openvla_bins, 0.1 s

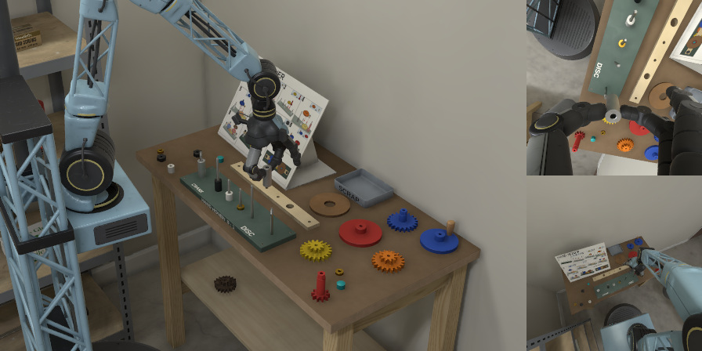R 11 -9 2133, 4 82 57, 61 -47 64, 18, tips 0 -24 157, 30 95 176, 0 18 160, -30 94 176. Base. Camera 1321, 0 -85 -53

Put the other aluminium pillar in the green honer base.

131 139 128 128 137 134 6 128 128 128 128 128 128 128 128 128 128 128 128 128 128 128
